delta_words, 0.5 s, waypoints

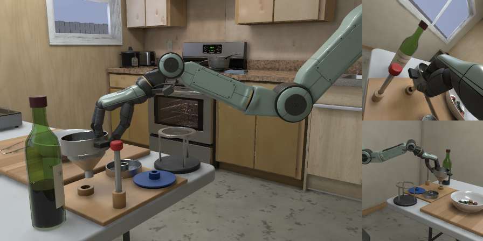R -197 243 880, -25 97 -6, -94 -26 -22, 0, tips 21 48 148, 27 68 150, 5 61 150, -16 64 146. Camera 403, 0 21 98, 100 1 0

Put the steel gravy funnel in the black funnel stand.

R right 68 up 64 away 70 tipaway 1 tipright 1t502530486i500481492m501491495r501496498
